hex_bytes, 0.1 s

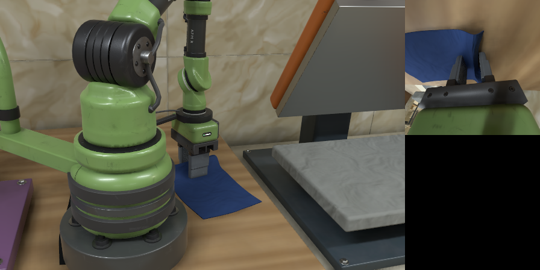R -9 356 699, 0 100 -1, -50 1 86, 28. Camera 369, 1 38 92, 100 -3 0

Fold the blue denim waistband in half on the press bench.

8037F28008017F07FFC49
